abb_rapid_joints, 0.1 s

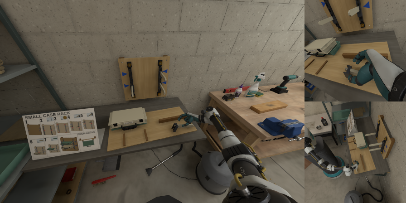R joints 23 48 56 101 -66 -12, 506 -459 102, 11 79 -61, 99 -14 0, 49, tips 15 15 124, 23 79 125, 6 78 125, -10 40 66, -21 39 59. Torso joints 438. Base. Head -22 36. Camera 74 -39 707, 75 -30 -58, -37 -93 0
MoveAbsJ [23.4,48.2,56.2,101.4,-66.0,-11.7], vmax, fine, tool0;
g_MoveTo 48.5;
Set_thumb [15.5,15.0,124.1];
Set_index [23.5,78.7,125.5];
Set_middle [6.3,78.4,125.3];
Set_ring [-9.6,40.3,65.8];
Set_little [-21.4,39.5,59.3];
Set_torso [438.0];
Set_base [0.0,0.0,0.0];
Set_head [-21.8,35.5];

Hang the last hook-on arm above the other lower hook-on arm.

g_MoveTo 48.6;
Set_thumb [15.4,15.0,124.0];
Set_index [23.6,79.3,125.1];
Set_middle [6.3,78.6,125.3];
Set_ring [-9.6,40.3,65.5];
Set_little [-21.2,39.5,59.3];
Set_base [-0.1,0.0,0.0];
Set_head [-20.5,35.5];
